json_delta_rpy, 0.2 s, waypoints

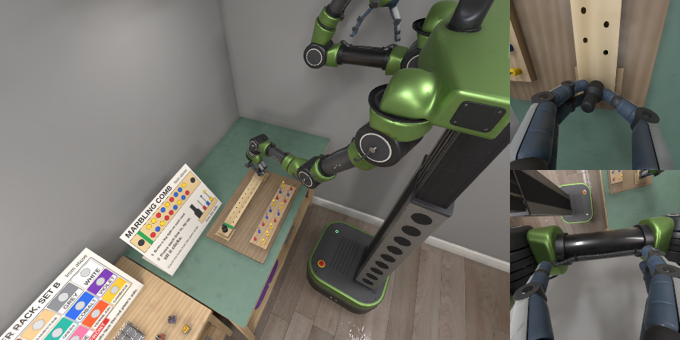R 260 -220 1526, 0 0 -100, 100 0 0, 126, tips 0 -75 146, 12 74 147, -12 74 147. L 627 66 854, -21 1 -98, 98 -1 -21, 18, tips 0 18 145, 12 -18 147, -12 -17 146. Base. Camera 77 759 1898, 42 -50 -76, -83 -55 -9

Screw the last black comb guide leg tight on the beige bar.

{"right": {"position": {"x": -0.1, "y": 0.0, "z": 0.0}}, "left": {"position": {"x": -0.4, "y": 0.1, "z": 0.1}, "rotation": {"roll": 0.1, "pitch": 0.1, "yaw": -0.5}, "grip": 0.03, "thumb": {"thumb_x": 0.0, "thumb_y": -3.0, "thumb_z": -1.0}, "index": {"index_x": 0.0, "index_y": 3.0, "index_z": -1.0}, "middle": {"middle_x": 0.0, "middle_y": 3.0, "middle_z": -1.0}}, "base": {"forward": 0.1, "left": 0.1, "turn_left": 0.0}}
